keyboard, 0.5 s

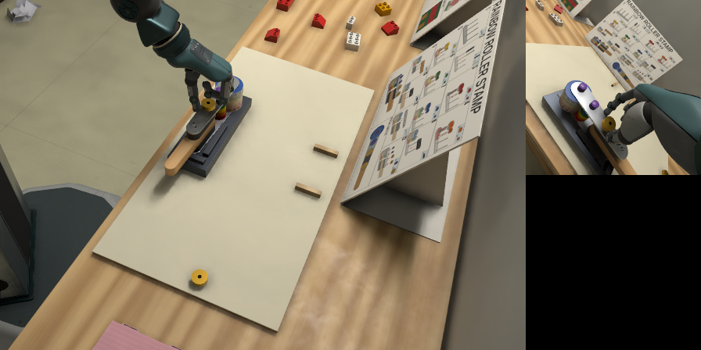R -37 656 695, 0 100 0, 99 0 -13, 12, tips 2 28 125, 29 65 125, 7 44 70. Base. Camera 763, 7 78 63, 100 -10 0

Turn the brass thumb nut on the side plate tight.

> x12 thumb 13 10 0 index -9 -11 -3
